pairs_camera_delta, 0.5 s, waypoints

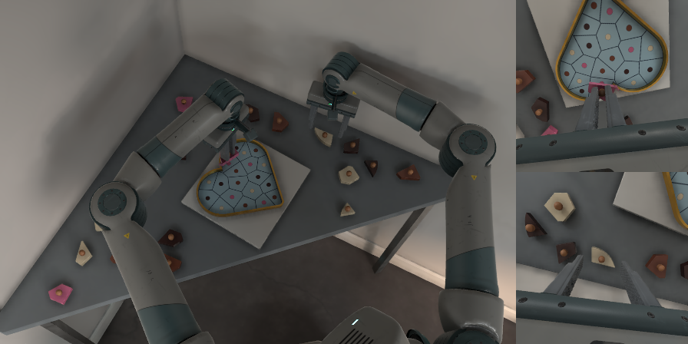R 190 -123 1531, -2 45 89, -94 -31 13, 73. L -80 -52 1471, -2 44 90, -58 72 -37, 13. Base. Camera 1374, 2 -44 -90

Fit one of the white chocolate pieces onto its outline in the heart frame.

R: position x=+1 y=+8 z=+16 rotation rx=+0.1 ry=-0.2 rz=+0.1 grip=-35 | L: position x=+4 y=+10 z=+15 rotation rx=+0.1 ry=+0.1 rz=+0.0 grip=-3 | base forward=+0 left=+0 turn_left=+0.0
